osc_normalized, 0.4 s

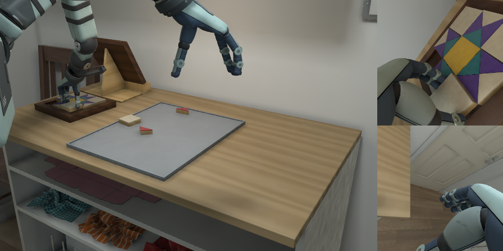R 480 -251 337, 0 0 -100, 100 0 0, 81, tips 13 -10 103, 18 89 104, 3 90 105, -11 90 102. L 253 513 47, 0 2 -100, 57 -82 -2, 50, tips 12 -8 105, 19 -71 106, 5 -70 105, -8 -36 48. Base. Camera 267 -853 499, 27 88 -38, 96 -29 0

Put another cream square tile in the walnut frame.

[0.002, -0.001, -0.001, 0.000, 0.000, 0.000, -1.00, 0.000, 0.000, 0.000, 0.000, 0.000, 0.000, 0.000, 0.000, 0.000, 0.000, 0.000, 0.000, 0.007, -0.011, -0.020, 0.124, 0.076, 0.001, 0.12, 0.000, 0.033, 0.001, -0.003, -0.010, 0.000, 0.000, -0.021, 0.004, 0.000, 0.000, 0.000, 0.000, 0.000, 0.000]
